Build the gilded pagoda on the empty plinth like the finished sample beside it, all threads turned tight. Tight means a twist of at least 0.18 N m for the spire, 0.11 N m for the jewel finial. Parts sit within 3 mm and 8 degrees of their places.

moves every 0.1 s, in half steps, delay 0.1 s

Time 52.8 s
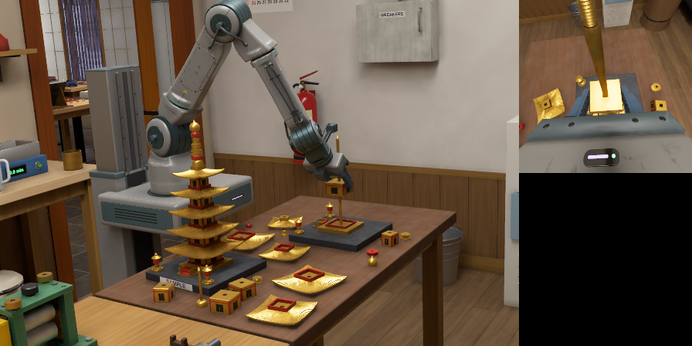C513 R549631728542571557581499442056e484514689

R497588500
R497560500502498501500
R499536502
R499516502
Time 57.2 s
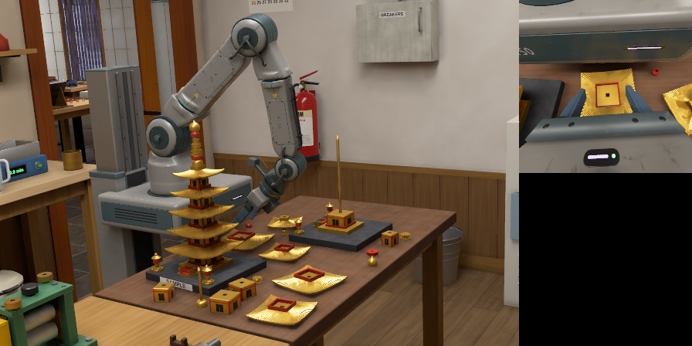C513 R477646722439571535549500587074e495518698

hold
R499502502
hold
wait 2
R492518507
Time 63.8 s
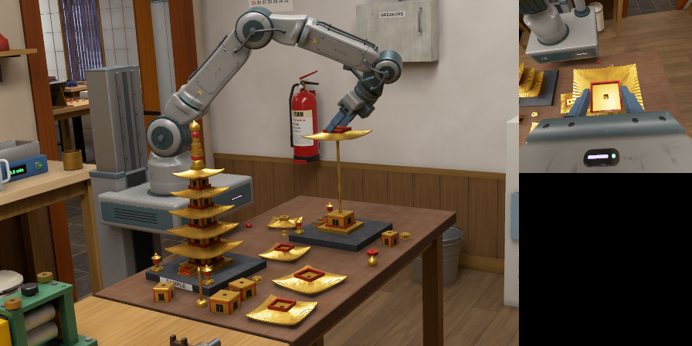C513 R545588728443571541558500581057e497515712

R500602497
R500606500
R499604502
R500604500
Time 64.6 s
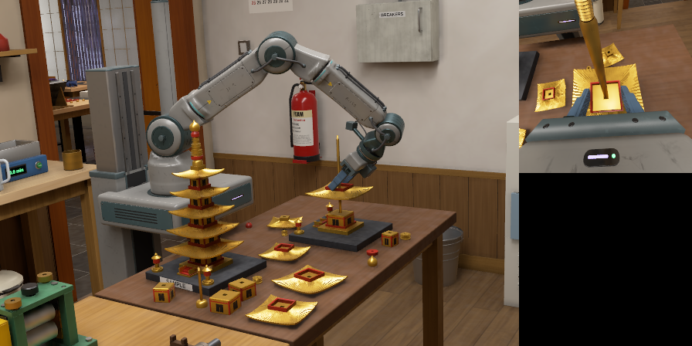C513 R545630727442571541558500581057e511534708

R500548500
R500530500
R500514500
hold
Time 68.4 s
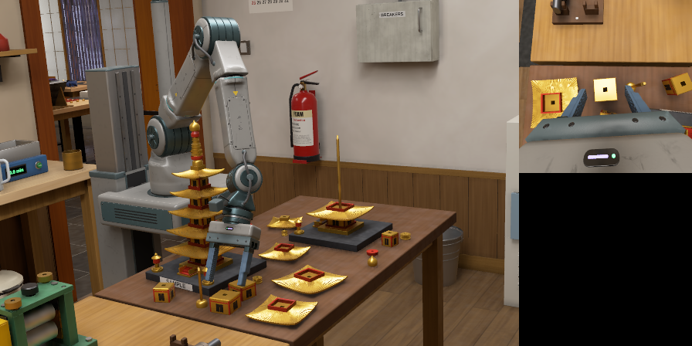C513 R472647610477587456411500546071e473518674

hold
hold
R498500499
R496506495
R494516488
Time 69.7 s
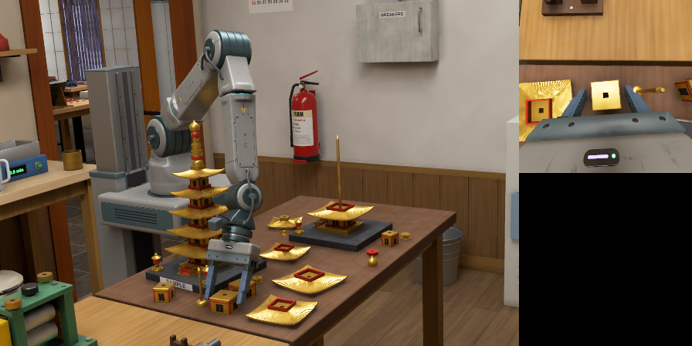C513 R470657607477587456411500546071e479526670

R500500500500500500486
hold
hold
hold
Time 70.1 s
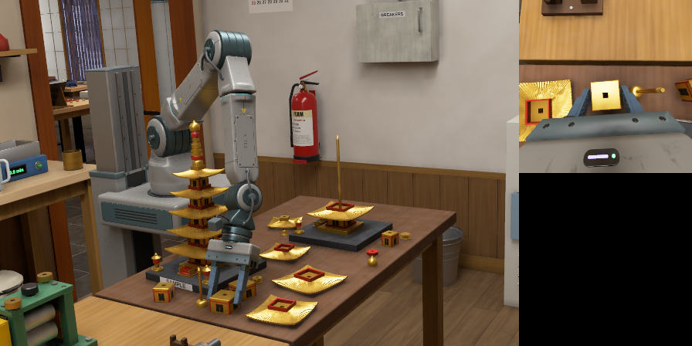C513 R470657607477587456411500546057e479526670

R500500500500500500460
R500500500500500500460
R500500500500500500490
R500500500500500500490
R500500500500500500490
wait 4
R502482501
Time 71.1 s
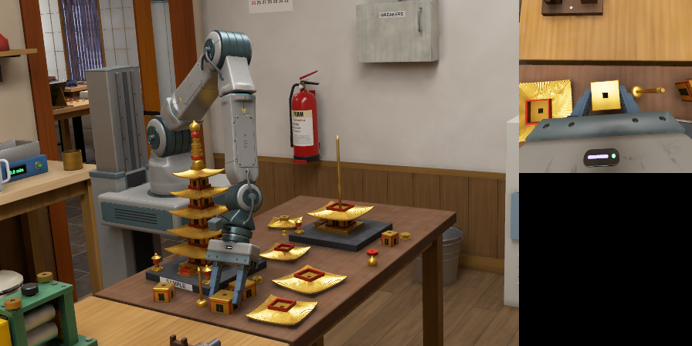C513 R470657607477587456411500546049e479526670

R505460506
R522440527500502500500
R545434553500504500500
R570440576500504500500
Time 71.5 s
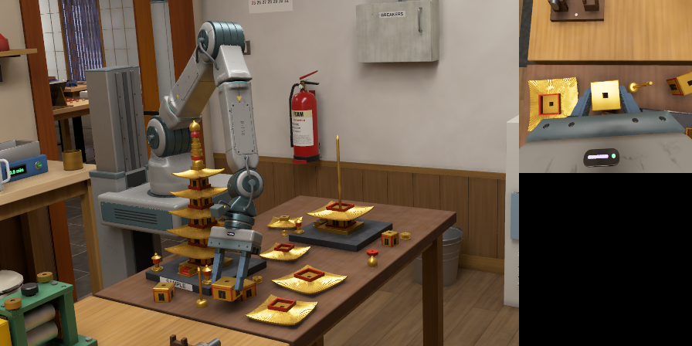C513 R475647613476587456412500548049e474517676

R580454589500504500500
R587472597500506500500
R587484600499506502500
R589494601500506500500
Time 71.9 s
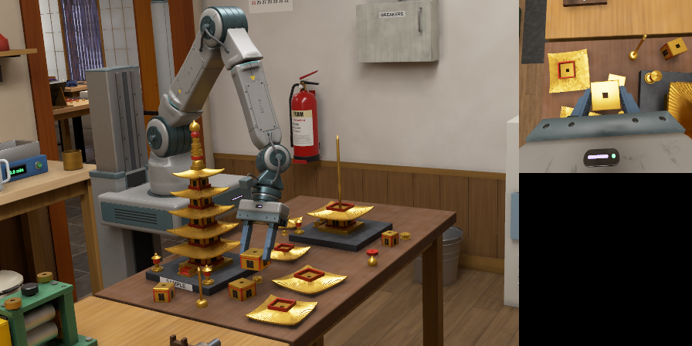C513 R492640632475587457414500551049e478511688

R589498601500506500500
R590502600502506501500
R592504601502506501500e542514530
R590510600500506500500e546520528
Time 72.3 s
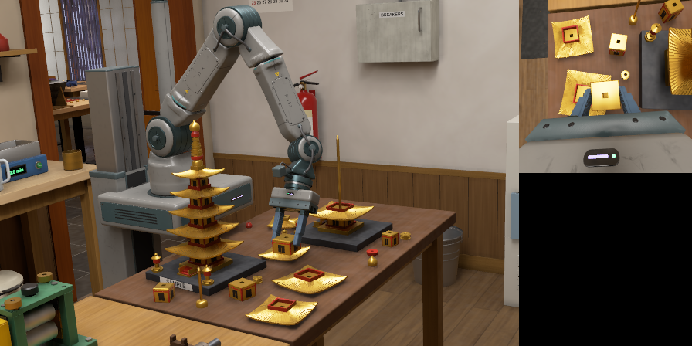C513 R511640653472587458416500554049e487512696

R588520598
R586536594500504500500
R578550588500504500500
R555558563501504498500
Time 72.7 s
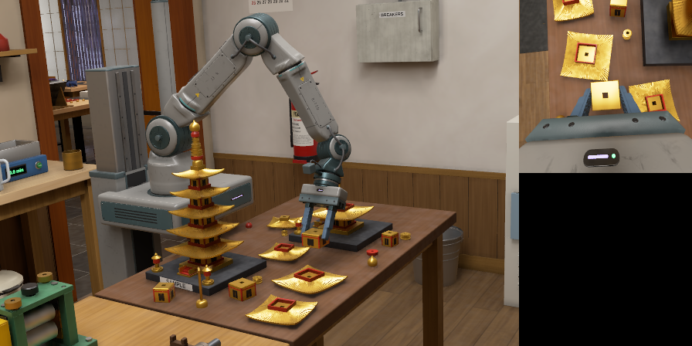C513 R528646673471586459418500557049e499521702

R532558537501502498500
R512548514
R505536504
R500518500
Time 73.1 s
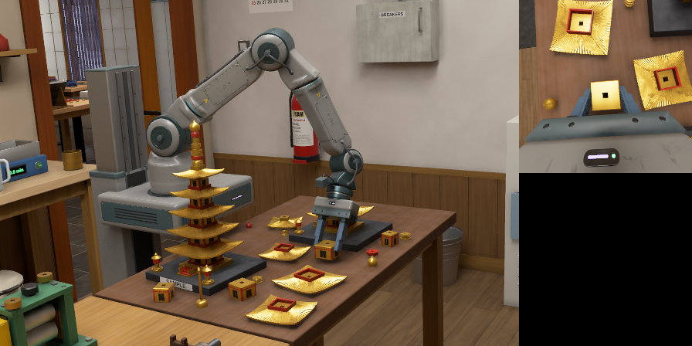C513 R533657678471587459419500558049e506529704

hold
hold
R500502497500500500521
hold
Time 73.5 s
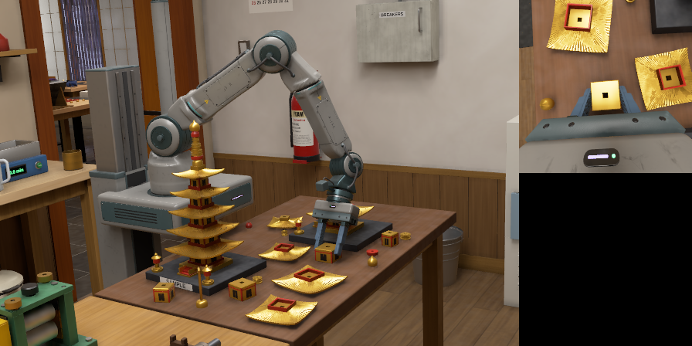C513 R533657678471587459419500558066e507529704

R500500500
hold
hold
hold
R500480500
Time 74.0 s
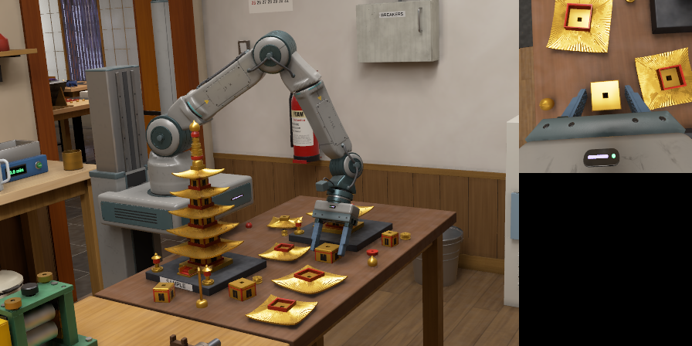C513 R533657678471587459419500558070e507529704

R500460500499506502500
R500456497495532504500
R500466497492558507500
R504480498493574510500
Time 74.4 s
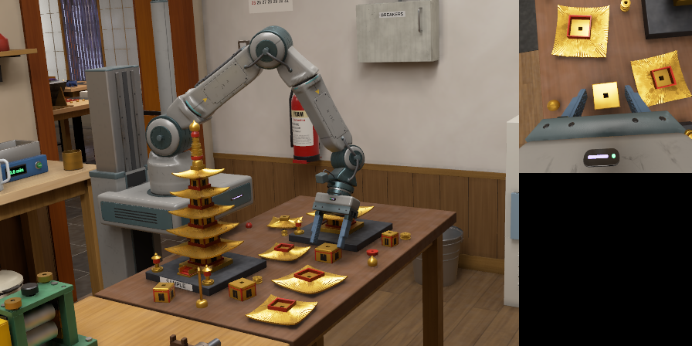C513 R533650678464585462428500569070e505527703

R503490500494580511500
R501496498495582514500
R501496498495580514500
R502496501497580513500
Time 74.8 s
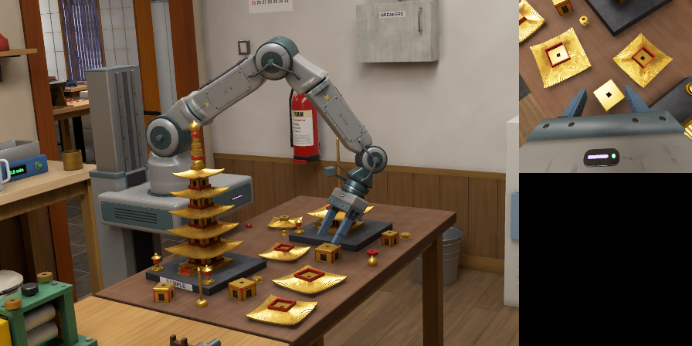C513 R533648678442580486476500597070e509537697

R502496501500580513500
R503496500503580512500
R504496501503576512500
R504496501504564511500
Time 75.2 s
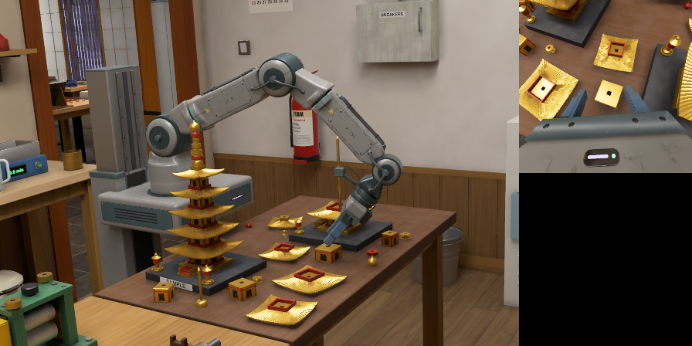C513 R534647678437574522532500595070e509546688

R503498502505548506500
R502500501503526502500
hold
hold
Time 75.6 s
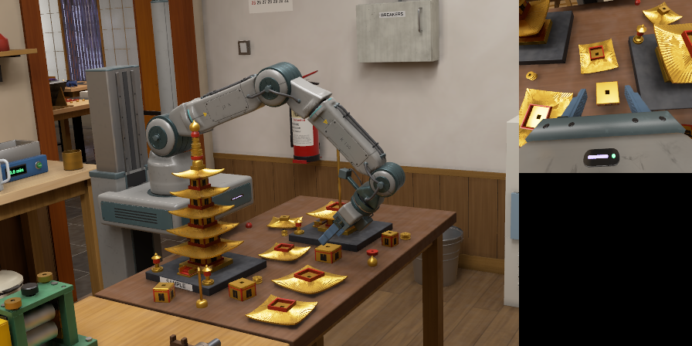C513 R535647678443571541558500581070e508548683

hold
R492508507
R485518513
R486532515
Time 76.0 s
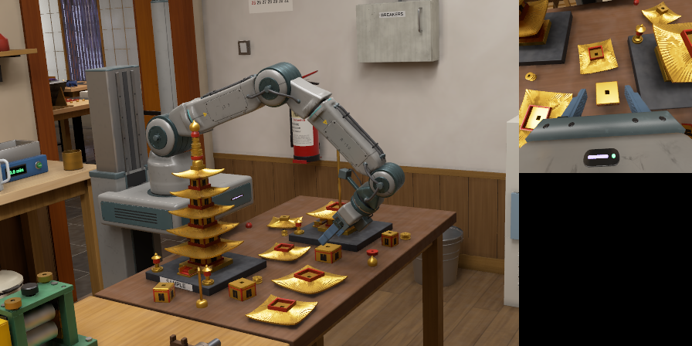C513 R534648679442571541558500582070e508548684

R491538508
R496538505
R499530502
R500516500
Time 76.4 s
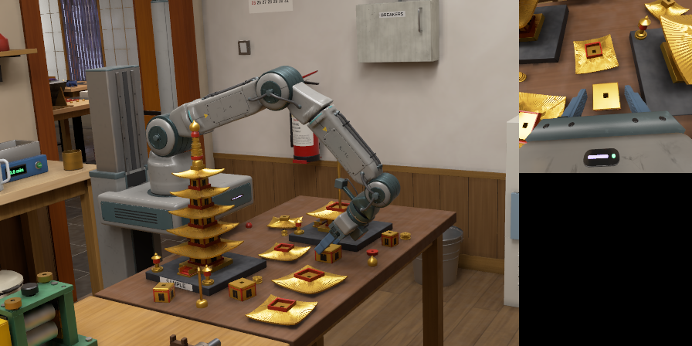C513 R532655681442571541558500582070e509552683

hold
hold
R500500500500500500487
hold
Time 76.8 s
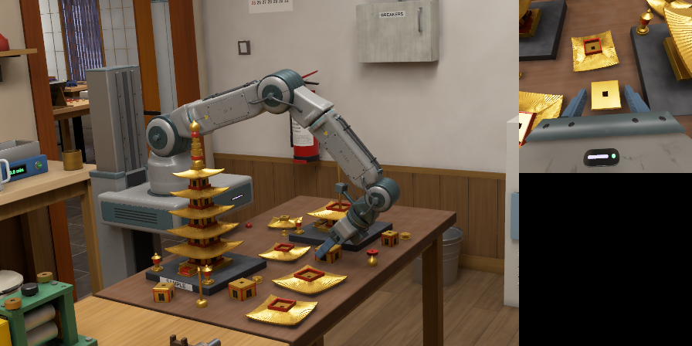C513 R532656681442571541558500582070e509552683

hold
hold
R500500500500500500460
R500500500500500500460
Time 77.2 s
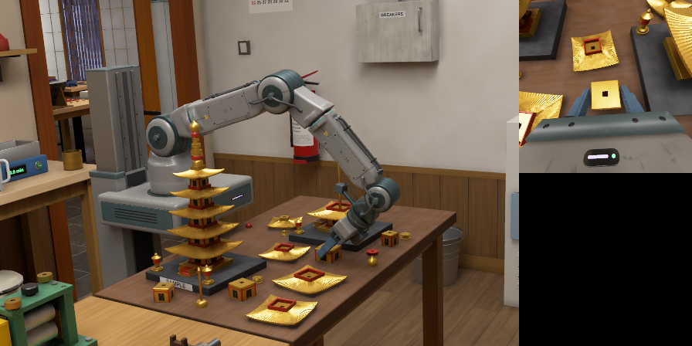C513 R532657681442571541558500582049e509553683

R500500500500500500490
R500500500500500500490
R500500500500500500490
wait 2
R500482500
R500462503500504500500e485472496
R501434516500518500500
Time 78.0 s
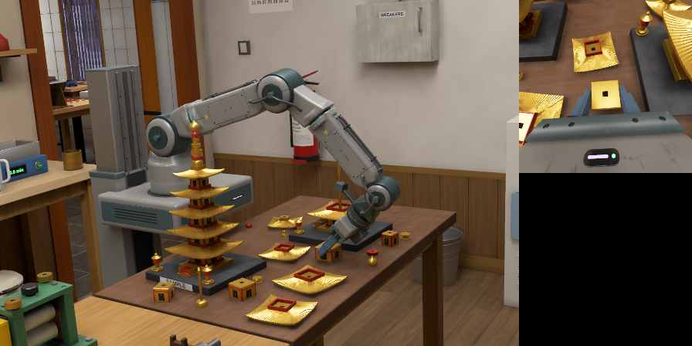C513 R532653681443571541559500581049e508550683

R504412531500536500500
R507394546500556500500
R510388556500570500500
R512386560500576500500
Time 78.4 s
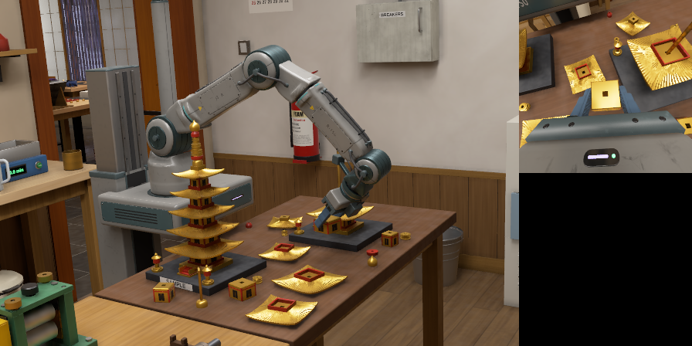C513 R534633690461571558583500556049e498532684

R512384563503578500500
R512384563503578500500
R514384561500578500500
R514384561500578500500
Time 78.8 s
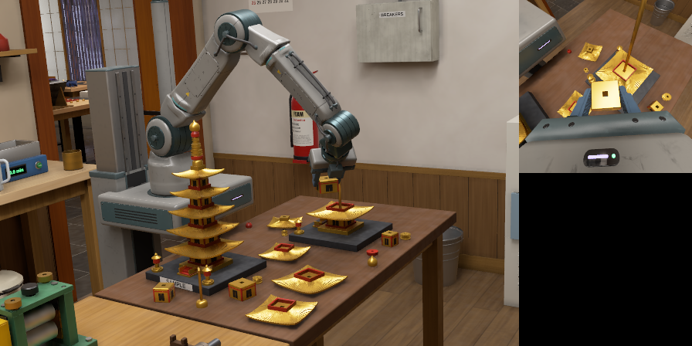C513 R536609702497571570600500504049e480509693

R512386560501576498500
R510394553501572498500
R510404546500564500500
R509428535502548501500
